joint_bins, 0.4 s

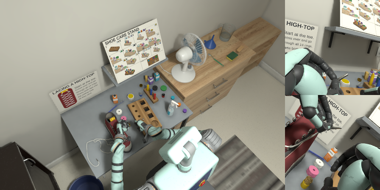R joints 32 16 -41 127 19 -109 91, 482 -33 139, 38 15 -91, 92 -5 38, 6, tips 14 26 91, 15 53 91, 5 36 62. L joints 26 20 -20 117 48 -50 71, 525 15 194, 17 -89 -42, -96 -6 -26, 0, tips 15 -31 90, 16 -44 92, 5 -37 54. Torso joints 233. Base. Camera -18 365 1505, 42 -36 -83, -62 -78 3

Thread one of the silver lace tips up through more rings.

131 108 152 133 202 71 152 18 128 128 128 128 128 128 128 128 128 139 114 142 135 141 98 181 0 128 128 128 128 128 128 128 128 128 128 128 128 128
